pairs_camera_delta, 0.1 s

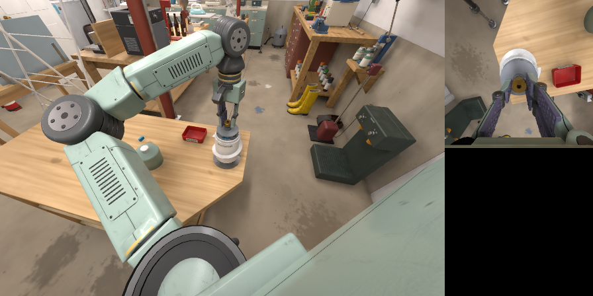R 20 -95 526, 0 66 75, -89 -34 30, 26. Base. Camera 548, 0 -66 -75

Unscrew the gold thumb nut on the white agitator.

position x=+0 y=+0 z=+0 rotation rx=+0.0 ry=-11.3 rz=-12.9 grip=-4 | base forward=+0 left=+0 turn_left=+0.0
